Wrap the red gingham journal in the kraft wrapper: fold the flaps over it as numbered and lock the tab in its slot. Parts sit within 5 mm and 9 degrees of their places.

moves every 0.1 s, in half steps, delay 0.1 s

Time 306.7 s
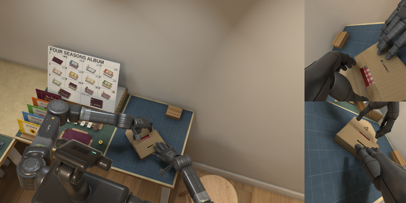C556 R525864402500600501449499586031t556604574i527644596m504655596r483645597l460622586e566808310 L494852438497600497418495443081t515501624i521405626m504405625r488405622l472405607e399781425

L487496513498484502500t500488500i500510500m500512500r500512500l501511502
Ri500501499m500498504 L481492523496474502500t500490500i500510500m500511500r500510500
L472492530494464504500t500496500i500503500m500505500r500505500l500504500e496494502
Rm500497504 L468490538494456504500t500497500i500503500m500503500e498492502
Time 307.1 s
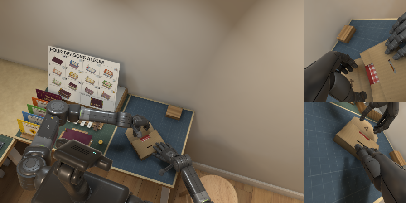C556 R525864402500600501449499586031t556604574i527645595m504655598r483645597l460622586e566808310 L490851443496600493430492429056t515489624i521416626m504418625r488418622l473416609e398781425

L465490542494452506500t500496500r500501500e500494502
Rm499497504 L466494540494454506500t499500500i500500499e502498500
Rm499497505 L468500536494456504500t500498500i500501500m500501500e504500500
L470504534494460504500t500501500i500502500
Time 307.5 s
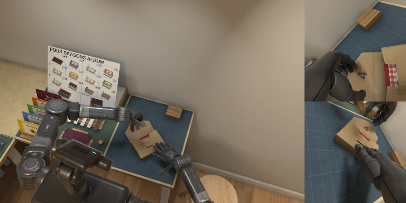C556 R525864402500600501449499586031t556604574i527645595m504655600r483645597l460622586e566808310 L483850452496599486459486410054t515487624i521417625m504419625r488418622l472417609e398780426

Rm500496505 L472508532494462506500i500502500
Rm500495506 L474508531494464504500
L476508527496468504500
L481504521498476502500
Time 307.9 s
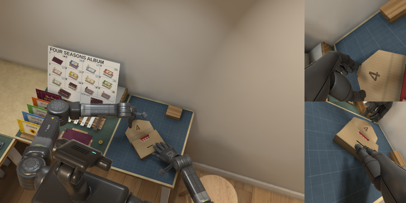C556 R525863402500600501449499586031t556604574i527645595m504654601r483645597l460622586e566808309 L478852458497598481485480403053t515487624i521419625m504419625r488418622l472417609e400781425

Rm499495506 L487502511498486502500
hold
L498498500500498500500
R498502498m500496504
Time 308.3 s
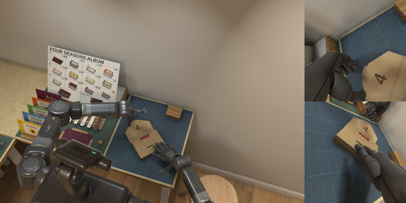C556 R525863402500600502449498586031t556604574i527645595m504654602r483645597l460622586e566808309 L476853460498598479492479402053t515487624i521419625m504419625r488418622l472417609e400782425

Rm500497504
Rm500496504 L498504498
Rm500495505 L498522498
Rm500494506 L498536496
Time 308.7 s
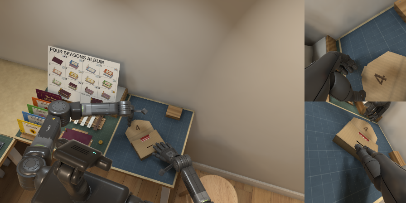C556 R525863402500600502449498586031t556604574i527645595m504654601r483645597l460622586e566808309 L476855460498598480492479402053t515487624i521419625m504419625r488418622l472417609e401783425

Rm500495505 L500540494
L505532490502500498500
L507516486
L505504484504500500500
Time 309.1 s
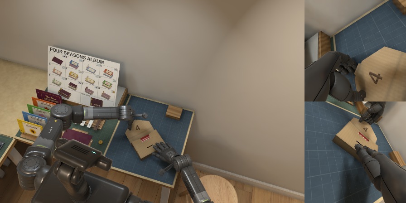C556 R525863402500600502449498586031t556604574i527645595m504654601r483645597l460622586e566808309 L477862458498598480492480402053t515487624i521419625m504419625r488418622l472417609e402787423

L503500488508500500500e502496500
L500502492512500499500e500496502
Rm499495506 L500502494512500499500e496502500
L498502494512500499500
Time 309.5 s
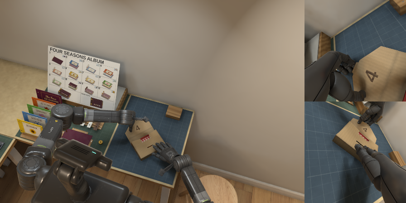C556 R525863402500600502449498586031t556604574i527645595m504654601r483645597l460622586e566808309 L478862457499599488492488401053t515487624i521418625m504419625r488418622l472417609e402787423

Rm500495506 L498502494512500499500
L498504494514500499500
L500504494514502499500
L500504492512502499500i500504500
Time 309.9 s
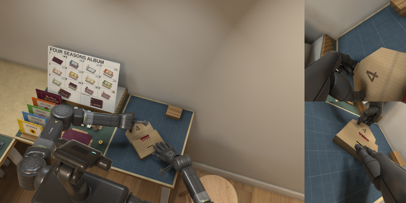C556 R525863402500600502449498586031t556604574i527645595m504654602r483645597l460622586e566808309 L478863457499600497492497400054t514487624i521416625m504419625r488418622l472417609e401788423

Rm500495505 L501504490510500499500t501501500
L503504488508500498500i501504500
L507500486t502502500i501504500
L507500484i501505500
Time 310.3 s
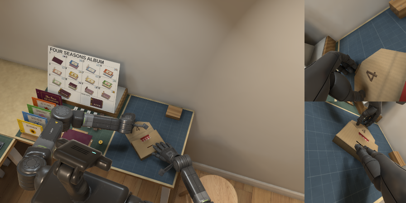C556 R525863402500600502449498586030t556604574i527645595m504653602r483645597l460622586e566808309 L478863455500600502492502400054t515487624i521417626m504419625r488418622l472417609e402789422

L507502486
L505500490
L502502492t500501501
hold
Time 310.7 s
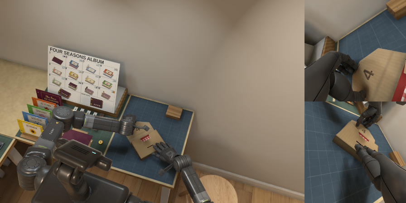C556 R525863402500600502449498586030t556604574i527645595m504653602r483645597l460622586e566808309 L480863454500600503492503400052t515487624i522421626m504419625r488418622l472417609e402789422

L498502498500500500500
L496502502t500501500
L489500511494500502500
L485498521488500501500i499500500
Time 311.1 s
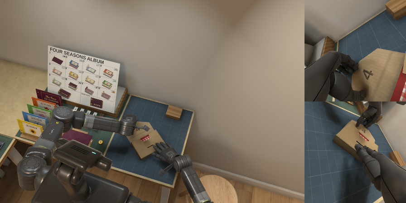C556 R525863402500600502449498586031t556604574i527645595m504653602r483645597l460622586e566808309 L479863454500600501492501400051t515487625i522423625m504419625r488418622l472417609e402789422

L484498525486500501500i499498500
L487496521482500501500i499497500
L491492517476500503500e506482506
L495492512476500503500i500498500
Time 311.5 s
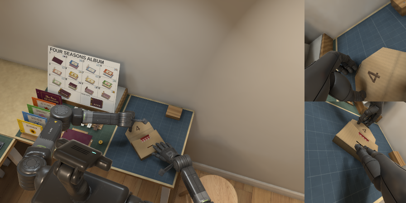C556 R525863402500600502449498586030t556604574i527645595m504653602r483645597l460622586e566808309 L477862458498599486492486401052t515488625i521421625m504420625r488418622l472417609e401787423

L500494506486500499500
hold
hold
hold
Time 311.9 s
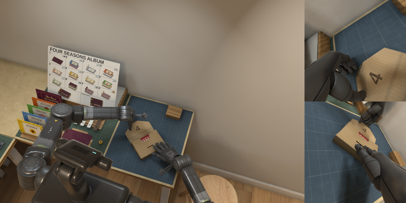C556 R525863402500600502449498586030t556604574i527645595m504653602r483645597l460622586e566808309 L477862459499598480492480402053t515488625i521419625m504420625r488418622l472417609e402786424

hold
hold
L503498490498500500500
L509496481
L514480475496502502500
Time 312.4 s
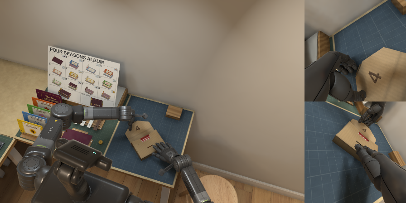C556 R525863402500600502449498586030t556604574i527645595m504653602r483645597l460622586e566808309 L478862457499598479492479403053t515488625i521419625m504420625r488418622l472417609e402786423

L514458475496504502500
L516442469494506500500
L518436463494508500500e501468510
L525438455496510500500
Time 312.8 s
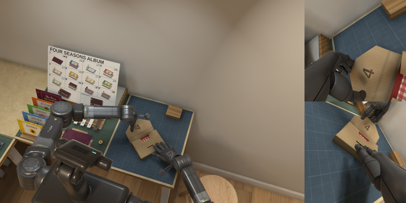C556 R525863402500600502449498586030t556604574i527645595m504653602r483645597l460622586e566808309 L481851451497597476488476404054t515488625i520418625m504420625r488418622l472417609e403781425

L529444446498510500500i501502500
L534454440498510500500
Rm500496505 L536466436498512502500i501502500
L536482432498512502500
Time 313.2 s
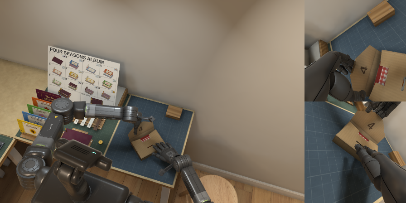C556 R525863402500600502449498586031t556604574i527645595m504654602r483645597l460622586e566808309 L488841438495597475481475405053t515488625i521419625m504420625r488418622l472417609e407778426

L538496430498512500500e536500494
Rm500496505 L534518436498512500500
Rm500495505 L529534444498514500500
Rm500494506 L521542455498512500500i500502500
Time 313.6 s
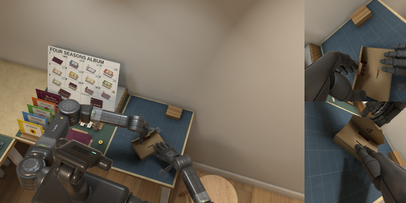C556 R525863402500600502449498586031t556604574i527645595m505654602r483645597l460622586e566808309 L496845424492596475472473408053t515488625i521419625m504420625r488418622l472417609e414780424

L514540473498510500500
Rm499496505 L505530486
L500518494i499501500
Rm500496504 L498508498
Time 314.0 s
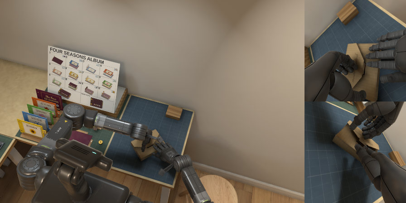C556 R525863402500600502449498586031t556604574i527645595m504654602r483645597l460622586e566808309 L498851420490596474468473409053t515488625i521420625m504420625r488418622l472417609e417784422

Rm500493507
Rm500494506 L498500500
Rm500496504 Li500499500
hold
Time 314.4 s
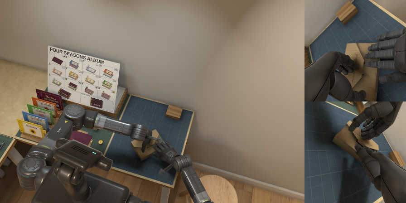C556 R525863402500600502449498586030t556604574i527645595m504653602r483645597l460622586e566808309 L498852420491596474468473409052t515488625i521421625m504420625r488418622l472417609e417784422

R500502496
R500502494
R500502494 Li501498500
R500502494
Rm500495505
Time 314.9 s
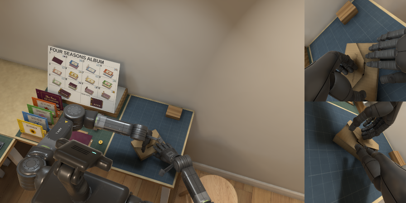C556 R525863402500600502449498586031t556604574i527645595m504654601r483645597l460622586e566807309 L498852420491596474468472409053t515488625i521420625m504420625r488418622l472417609e417784422

hold
hold
Rm500495506
Rm500494506
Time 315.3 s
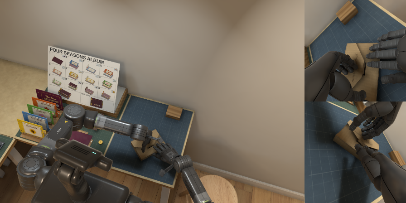C556 R525863401500600502449498586031t556604574i527645595m504654601r483645597l460622586e566807309 L498852420491596474468472409053t515488625i521419625m504420625r488418622l472417609e417784422

Rm499495506 L498500500i500498500
L498504500
L498506500
L498506500
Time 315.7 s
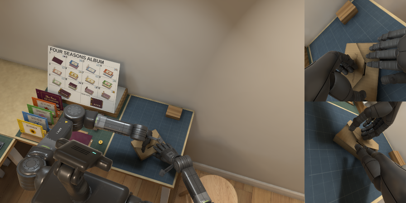C556 R525863401500600502449498586031t556604574i527645595m504653602r483645597l460622586e566807309 L498853420491596474468472409053t515488625i521419625m504420625r488418622l472417609e417785421

Rm500495505 L498504500i499499500
R498502498 L498506500
hold
L496506500
